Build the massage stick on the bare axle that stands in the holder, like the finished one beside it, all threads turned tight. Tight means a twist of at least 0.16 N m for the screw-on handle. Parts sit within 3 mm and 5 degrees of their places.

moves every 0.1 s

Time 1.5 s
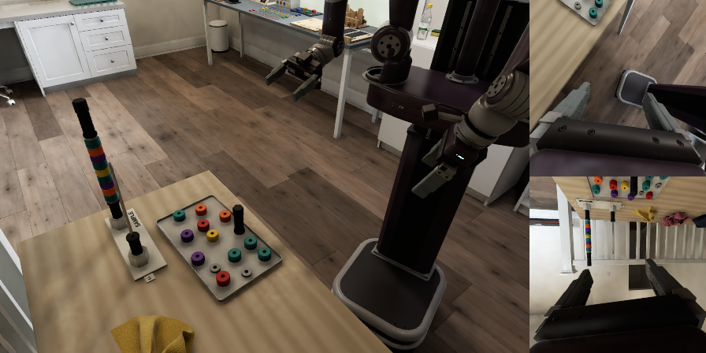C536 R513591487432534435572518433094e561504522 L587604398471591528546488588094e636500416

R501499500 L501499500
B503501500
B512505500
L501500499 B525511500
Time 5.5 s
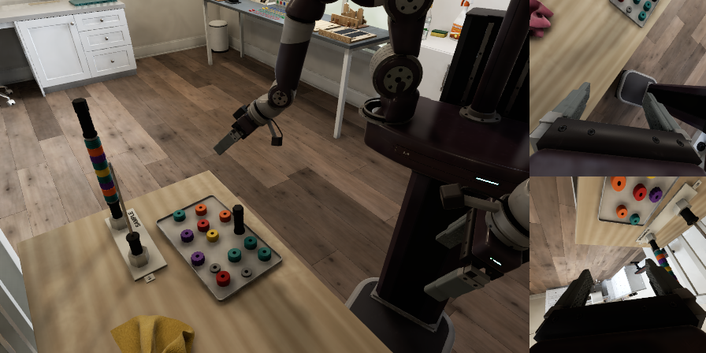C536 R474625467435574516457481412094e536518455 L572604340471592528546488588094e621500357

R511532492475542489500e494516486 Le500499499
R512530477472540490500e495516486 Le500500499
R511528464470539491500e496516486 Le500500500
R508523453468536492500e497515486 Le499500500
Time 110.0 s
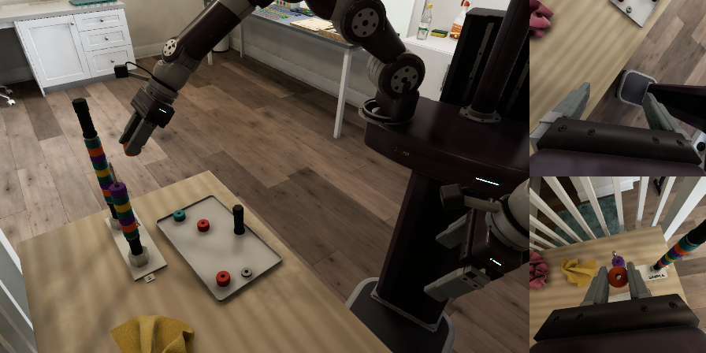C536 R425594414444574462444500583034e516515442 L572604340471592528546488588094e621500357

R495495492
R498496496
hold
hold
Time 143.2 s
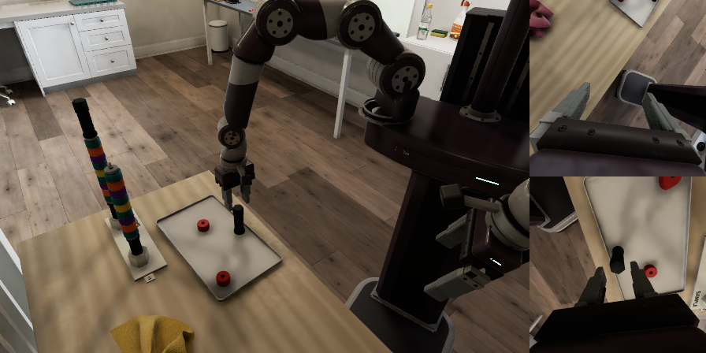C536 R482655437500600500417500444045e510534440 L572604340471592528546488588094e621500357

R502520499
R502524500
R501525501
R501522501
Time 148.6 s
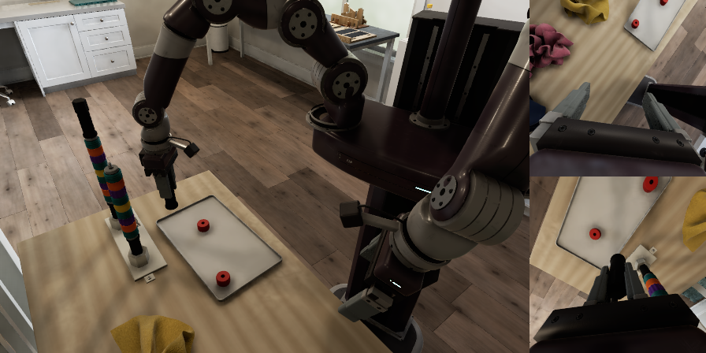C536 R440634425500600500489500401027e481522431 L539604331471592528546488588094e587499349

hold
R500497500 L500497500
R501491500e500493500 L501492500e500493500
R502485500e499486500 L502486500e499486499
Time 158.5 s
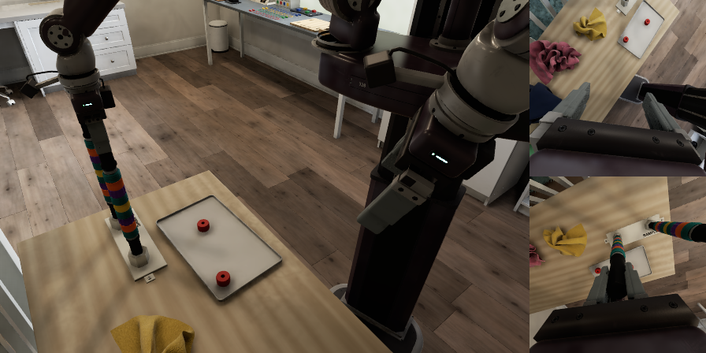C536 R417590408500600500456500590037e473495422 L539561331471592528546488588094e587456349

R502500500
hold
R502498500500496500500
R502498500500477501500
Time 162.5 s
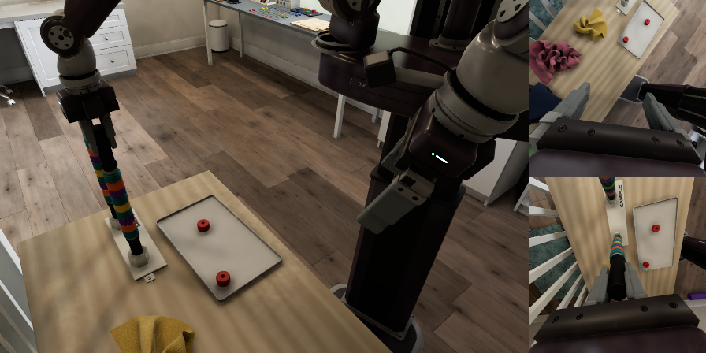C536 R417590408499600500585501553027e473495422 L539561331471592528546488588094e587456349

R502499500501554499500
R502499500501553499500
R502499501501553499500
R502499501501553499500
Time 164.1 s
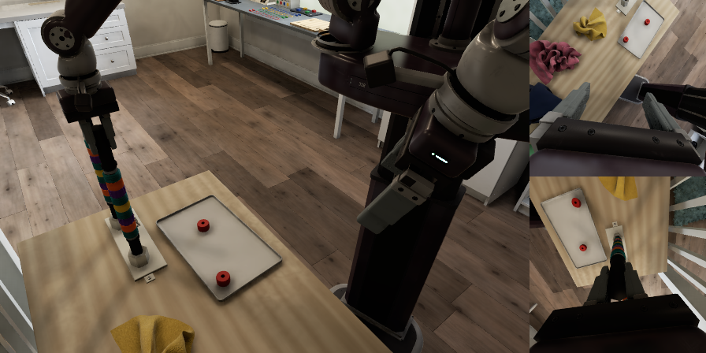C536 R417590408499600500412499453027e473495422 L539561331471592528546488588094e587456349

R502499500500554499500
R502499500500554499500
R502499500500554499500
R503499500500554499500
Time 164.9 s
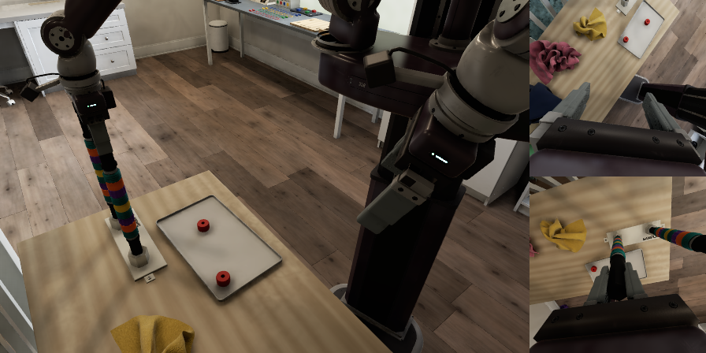C536 R417590408499600500451499587027e473495422 L539561331471592528546488588094e587456349

R502499500500512499500
hold
hold
R503499500500499499510
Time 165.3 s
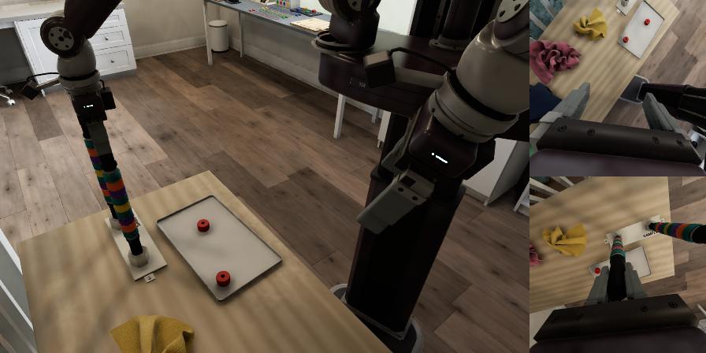C536 R416590408499600500455499589027e473495422 L539561331471592528546488588094e587456349

hold
hold
hold
R502498501499497500500
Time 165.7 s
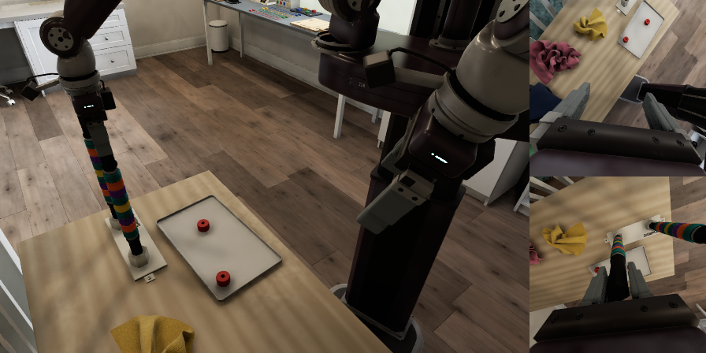C536 R417590408500600500454500589037e473495422 L539561331471592528546488588094e587456349

R502498501499478500500
R501499500499458500500
R501499500499448500500
R502499500499446500500
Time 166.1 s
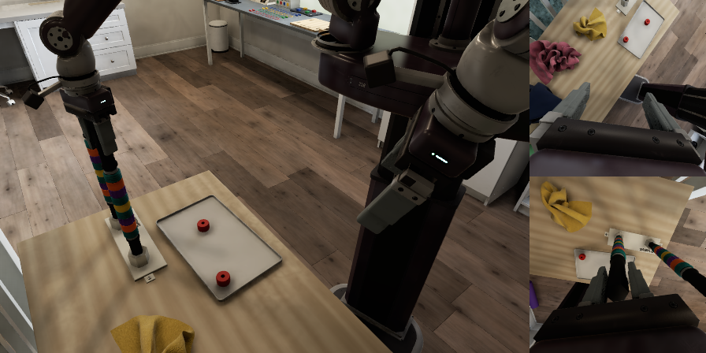C536 R417590408500600500411500546037e473496422 L539561331471592528546488588094e587456349

R502498500499446501500
R502498500499446501500
R502498501500446500500
R502499501500447500500
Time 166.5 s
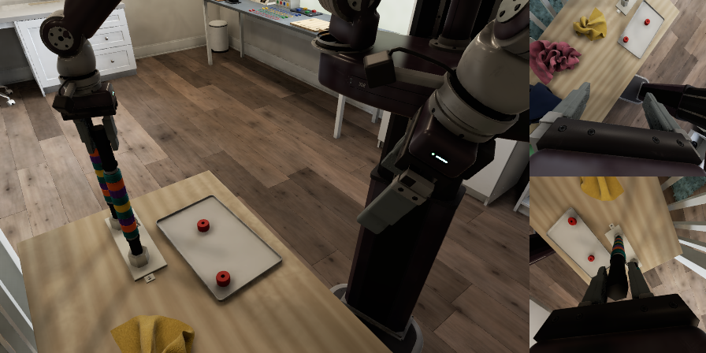C536 R417590408500600500406500467037e473495422 L539561331471592528546488588094e587456349

R501499500499447500500
R501499500499446500500
R502499500499446500500
R502499500499446500500
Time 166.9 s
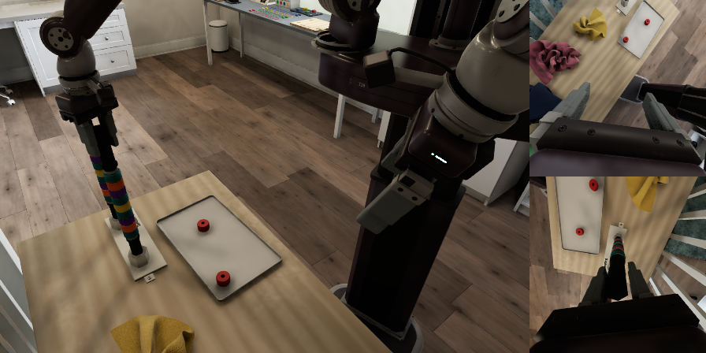C536 R417591408500600500458500409037e473496422 L539561331471592528546488588094e587456349

R502498500499446500500
R502498501499447500500
R502498501499446500500
R502499500499446500500
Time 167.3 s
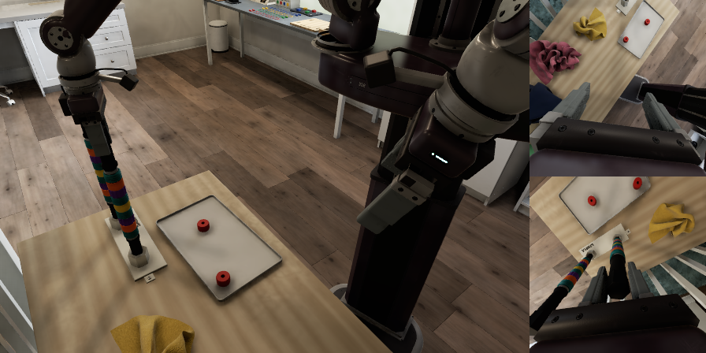C536 R417590408500600500527500404037e473495422 L539561331471592528546488588094e587456349

R501499500499446501500
R501499500500447501500
R502498500500446500500
R502499500499446500500
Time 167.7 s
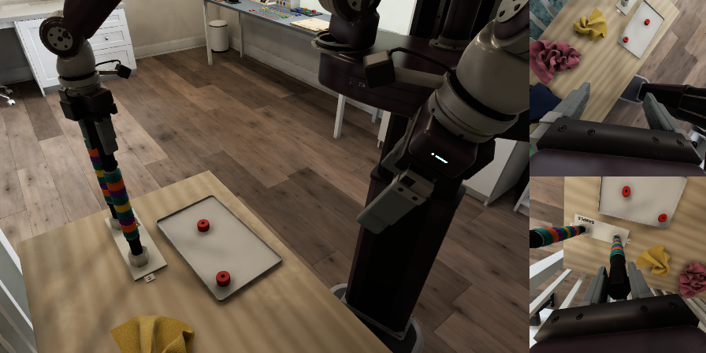C536 R417590408500600500592500462037e473496422 L539561331471592528546488588094e587456349

R502499500499446500500
R502498501499447500500
R502498501499446501500
R501499500499447501500
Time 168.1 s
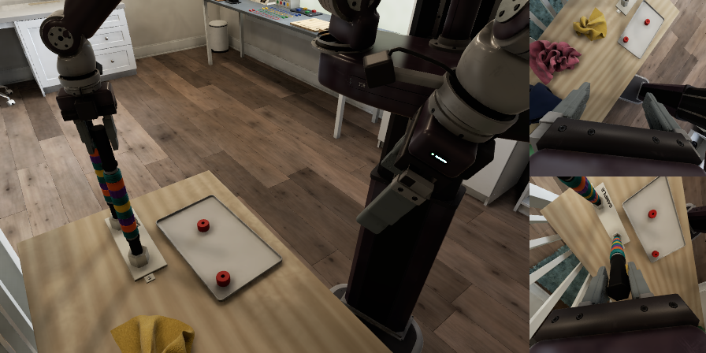C536 R417590408500600500592500540037e473495422 L539561331471592528546488588094e587456349

R502499500499446500500
R502499500499450500500
R501498500500468501500
hold
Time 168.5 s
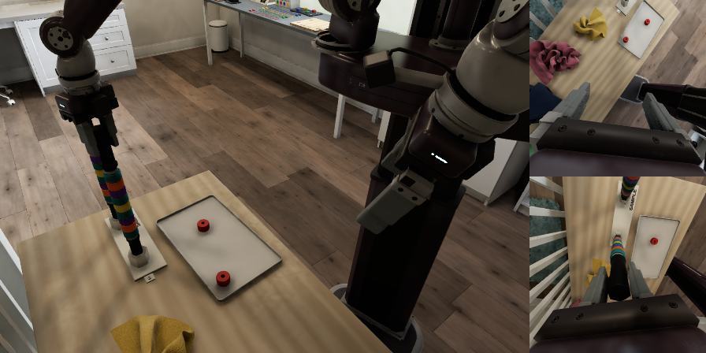C536 R417590408500600500554500584037e473496422 L539561331471592528546488588094e587456349

R502499500500499500500
R502499501500500500463
hold
hold
R502498500
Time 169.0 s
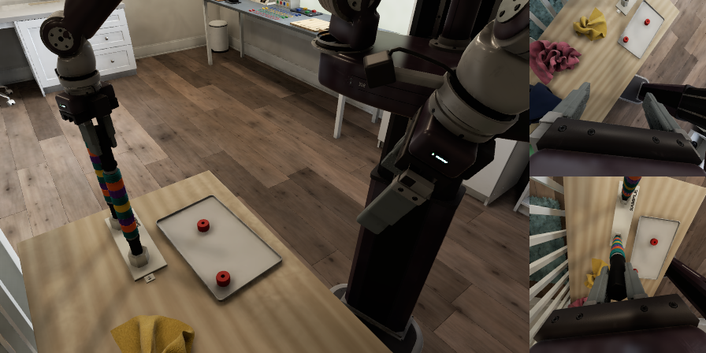C536 R417591408500600500554500584027e473496422 L539561331471592528546488588094e587456349

R502498500500504500500
R502498500500523500500
R502498500501543500500
R502498500501551500500
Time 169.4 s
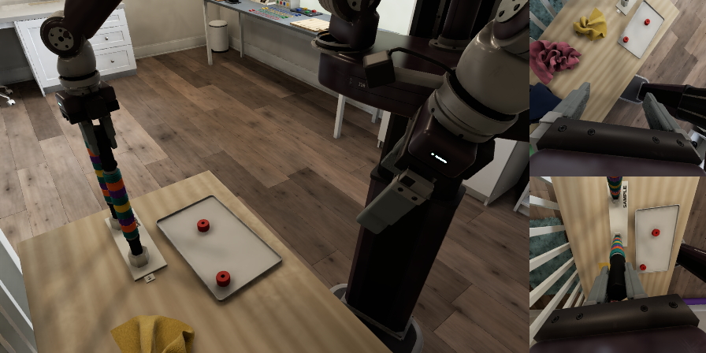C536 R417591408500600500579500562027e473495422 L539561331471592528546488588094e587456349

R502498500501553500500
R502498501501554499500
R502499501501554499500
R502499501501554499500
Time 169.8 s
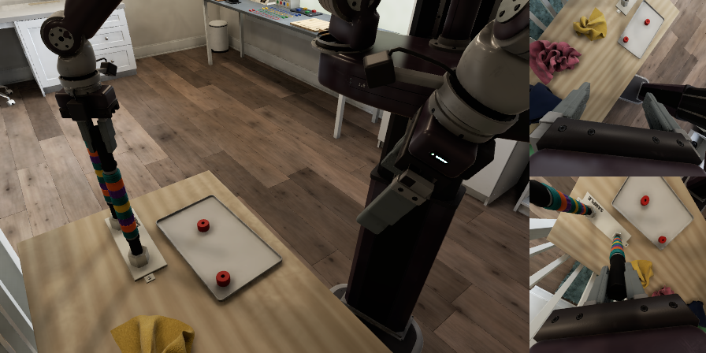C536 R417591408499600499599501487027e473495422 L539561331471592528546488588094e587456349

R503499501501554499500
R503499501501554499500
R503499500501553499500
R503499500501553498500
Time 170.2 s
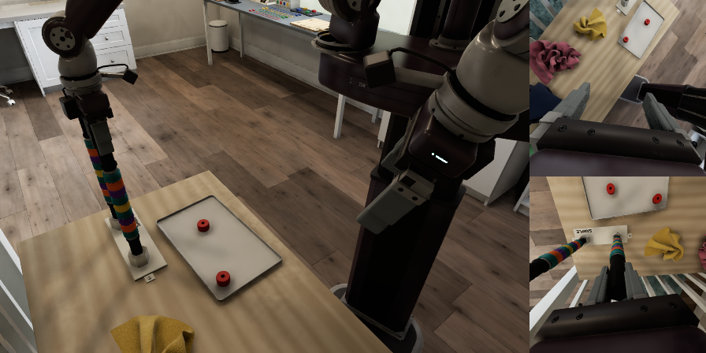C536 R417591408498600499559500419027e473495422 L539561331471592528546488588094e587456349

R502499500501554498500
R503499501501554498500
R503499501501554498500
R503499500500554498500
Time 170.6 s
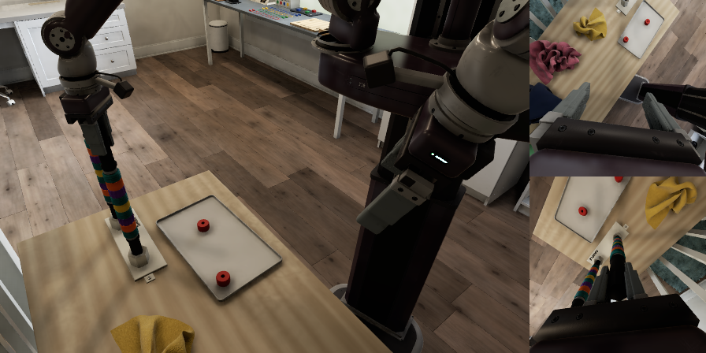C536 R416591408499600500483500402027e473495422 L539561331471592528546488588094e587456349

R503499500500554499500
R503499500500554499500
R503499500500554499500
R503499500500554499500
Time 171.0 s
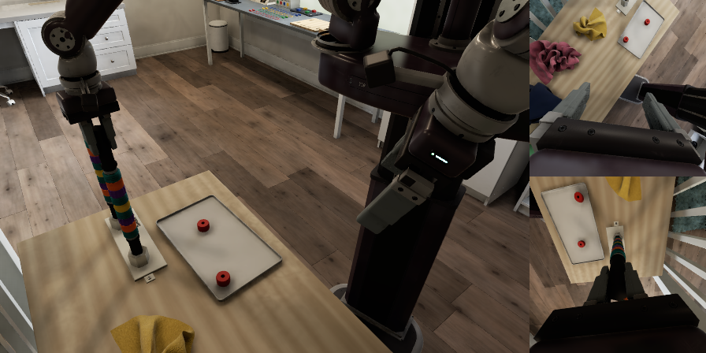C536 R417591408499600500417499444027e473495422 L539561331471592528546488588094e587456349

R502499500500554499500
R502499500500554499500
R502499500500554499500
R502499500500553499500
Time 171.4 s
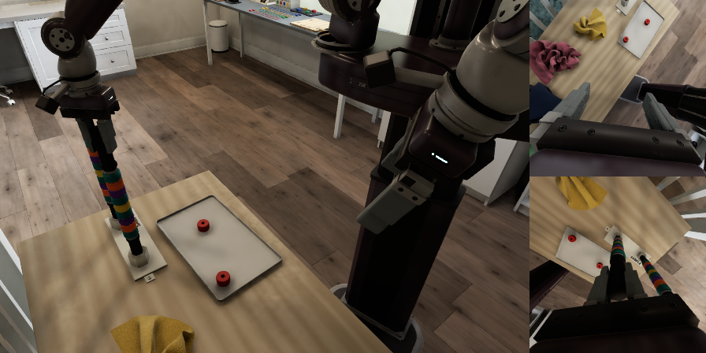C536 R417591408499600501402499521027e473496422 L539561331471592528546488588094e587456349

R502499500500554499500
R503499500500554499500
R503499500500550499500
R502499500500532499500
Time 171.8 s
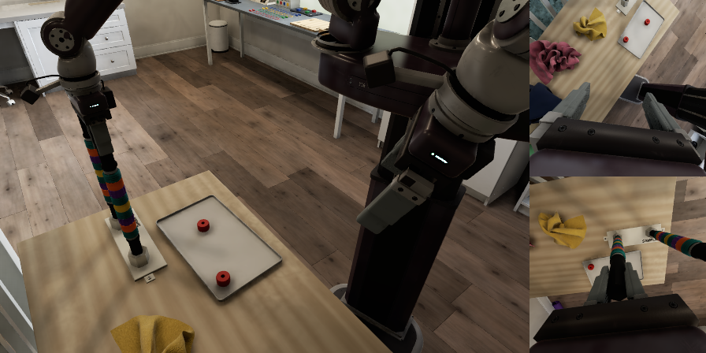C536 R417591408499600500446499584027e473496422 L539561331471592528546488588094e587456349

hold
hold
hold
R503499500499500499510
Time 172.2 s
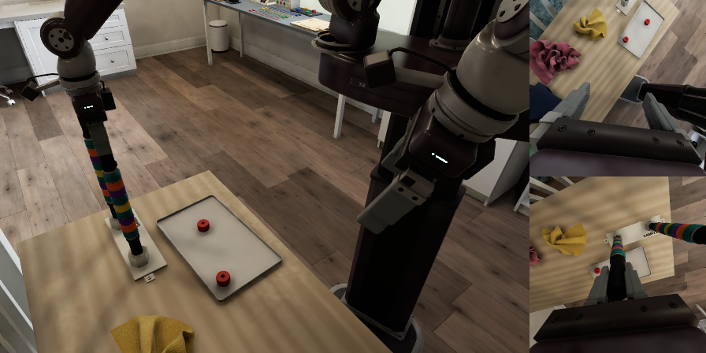C536 R416591408499600500455499589027e473496422 L539561331471592528546488588094e587456349

hold
R502498500500500500500
hold
R502498500500488500500
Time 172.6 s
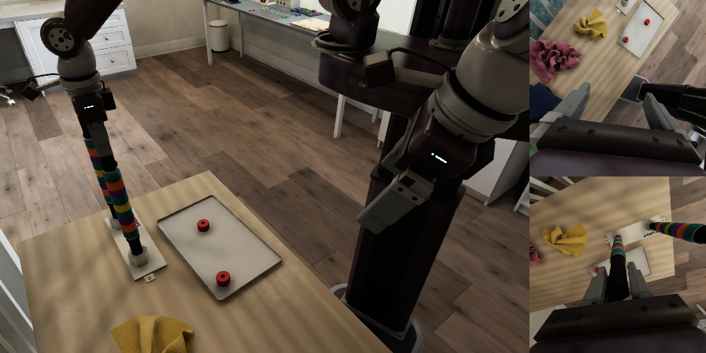C536 R417591408500600500455500589037e473496422 L539561331471592528546488588094e587456349

R502499501499466500500
R501499501499452500500
R501499500499447500500
R502498500499446500500
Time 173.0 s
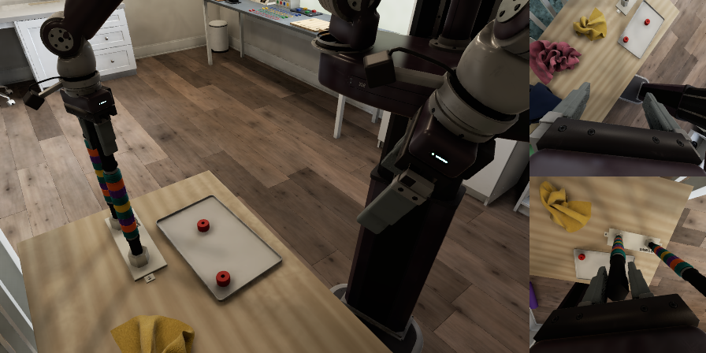C536 R417591408500600500411500546037e473496422 L539561331471592528546488588094e587456349

R502498500499446500500
R502499500499447500500
R502499500499446500500
R502499501499446501500
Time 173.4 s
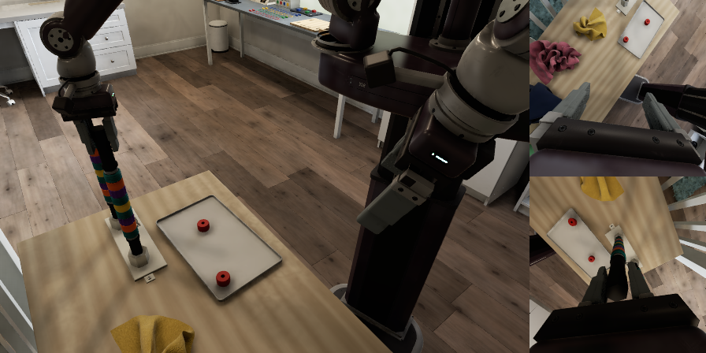C536 R417591408500600500405500467037e473496422 L539561331471592528546488588094e587456349

R501498501499446501500
R501498500499447500500
R502498500500447500500e497499499 Le498501499
R502499500500446500500
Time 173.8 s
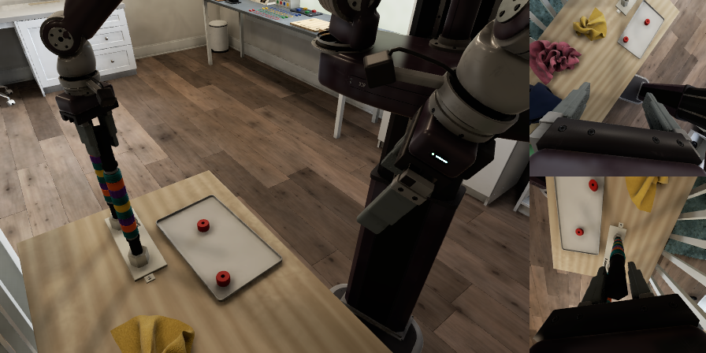C536 R417591408500600500458500409037e473495422 L539561331471592528546488588094e587456349

R502499500499446500500
R502499500499446500500
R502499501499446500500
R502498501499447500500
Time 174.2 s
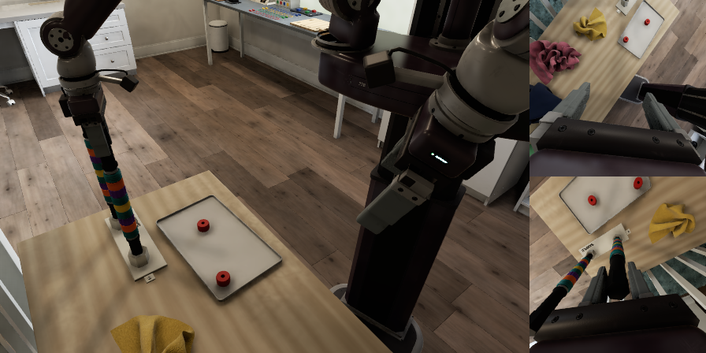C536 R417591408500600500537500407037e473495422 L539561331471592528546488588094e587456349

R502498500499447500500
R501499500499447501500
R501499500499446501500
R502498500500446500500
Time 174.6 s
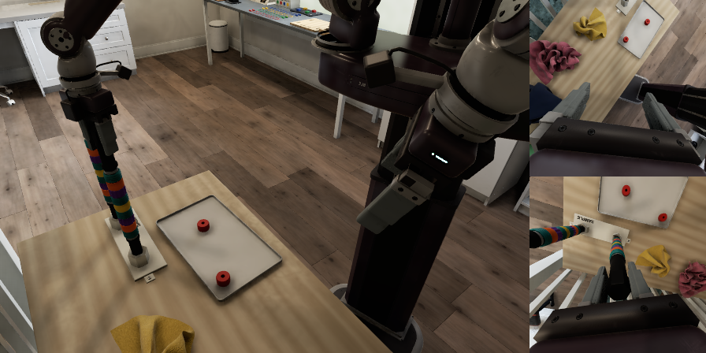C536 R417591408500600499592500462037e473495422 L539561331471592528546488588094e587456349

R502498500500446500500
R502499500499446500500
R502499501499447500500
R501499501499447501500
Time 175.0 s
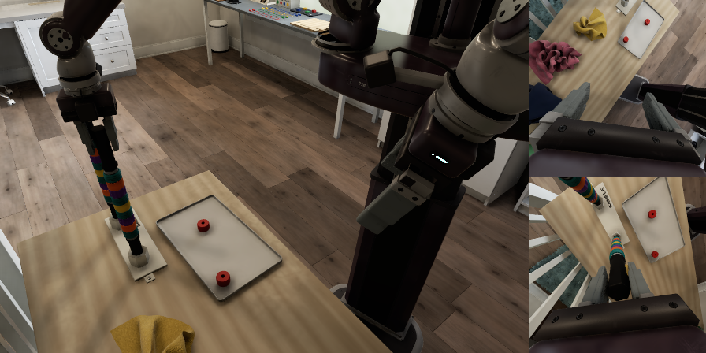C536 R417591408500600500592500540037e473496422 L539561331471592528546488588094e587456349

R501498500499446501500
R502498500499458500500
R502498500500480500500
R501499500500495500500
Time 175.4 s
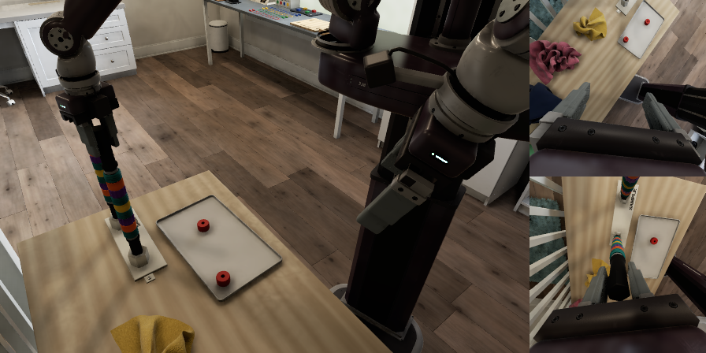C536 R417591408500600500555500584037e473495422 L539561331471592528546488588094e587456349

hold
R502499501500500500463
hold
hold
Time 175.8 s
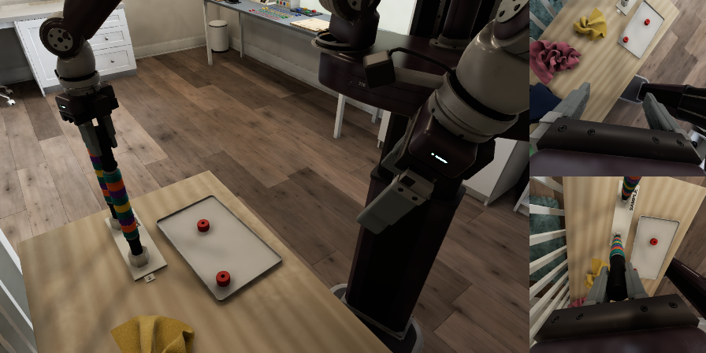C536 R417591408500600500554500584028e473496422 L539561331471592528546488588094e587456349

hold
R502498500500512500500
R502498500500534500500
R502499500501549500500
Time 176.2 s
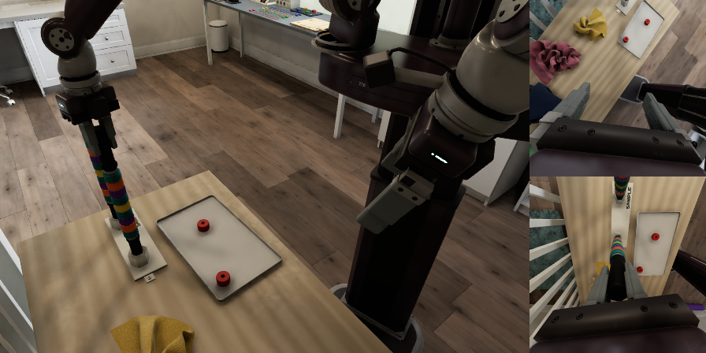C536 R417591408499600500572501569027e473495422 L539561331471592528546488588094e587456349

R502499500501553499500
R502499500501554499500
R502499500501554499500
R502499500501553499500
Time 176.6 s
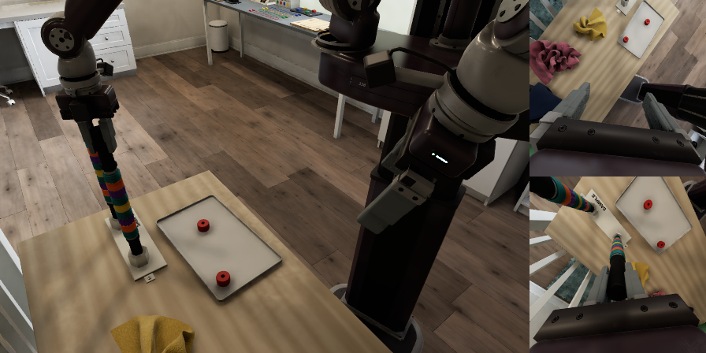C536 R417591408499600500600501497027e473495422 L539561331471592528546488588094e587456349

R502499500501553499500
R502499501501554499500
R503499501501554499500
R503499501501554499500
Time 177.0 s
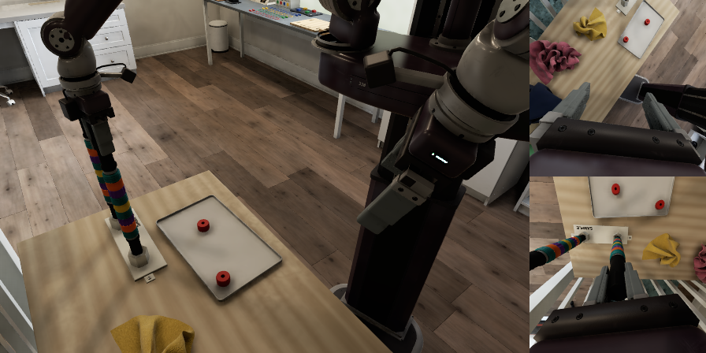C536 R417591408499600500567501426027e473495422 L539561331471592528546488588094e587456349

R503499500500554499500
R502499500500554499500
R502499500501554499500
R502499500501554499500
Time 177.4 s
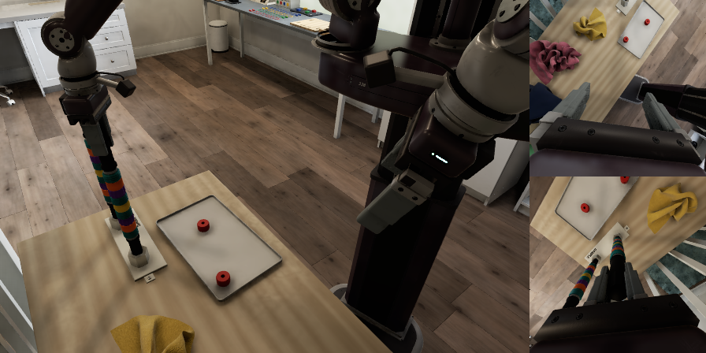C536 R417591408499600500493500400027e473495422 L539561331471592528546488588094e587456349

R502499500500554499500
R503499501500554499500
R503499501501554499500
R502499500501554499500
